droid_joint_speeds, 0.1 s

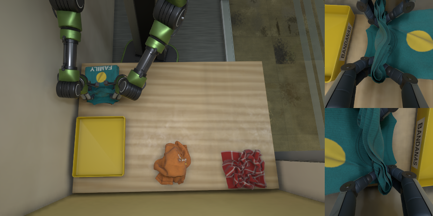R joints -9 17 54 -2 -106 -8, 482 -153 67, 7 7 -100, 96 27 9, 0, tips 0 -7 142, 12 9 145, -12 10 145. L joints -19 11 57 41 -88 13, 450 -39 67, 21 -47 -85, -96 -27 -9, 1, tips 0 7 141, 12 -11 145, -12 -12 145. Torso joints 824. Base. Camera 701 269 1093, -22 -4 -97, -23 97 1

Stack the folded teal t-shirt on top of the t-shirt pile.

[0.00, 0.07, -0.16, 0.00, 0.08, 0.00, 1.00, 0.000, 0.000, 0.000, 0.000, 0.000, 0.000, 0.000, 0.000, 0.000, 0.02, 0.09, -0.21, 0.02, 0.06, -0.08, 1.00, 0.000, 0.000, 0.000, 0.000, 0.000, 0.000, 0.000, 0.000, 0.000, -0.001, 0.000, 0.000, 0.00]
